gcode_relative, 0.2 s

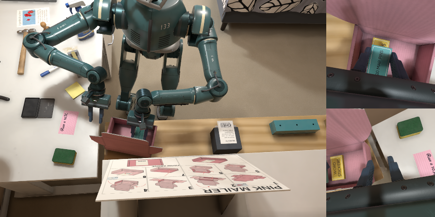R 491 -186 181, 57 -3 -82, -4 -100 0, 32. L 531 8 144, 46 -3 -89, -8 -100 0, 43. Base. Camera 909 65 1223, -44 3 -90, -10 99 8

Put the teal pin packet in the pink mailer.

T2 G91 G1 X5.4 Y-1.0 Z-23.7 A0.0 B0.0 C0.0 S38.7
